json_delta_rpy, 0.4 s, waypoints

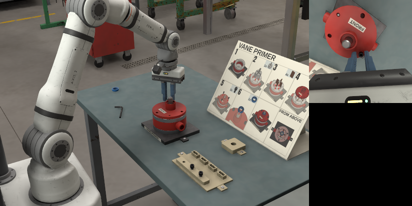R 552 168 956, -1 0 -100, -64 77 0, 19. Camera -119 -1048 1632, 40 80 -45, 88 -47 -4

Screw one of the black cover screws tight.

{"arm": {"position": {"x": -0.3, "y": 0.4, "z": 0.6}, "rotation": {"roll": 0.0, "pitch": 0.0, "yaw": 51.4}}}
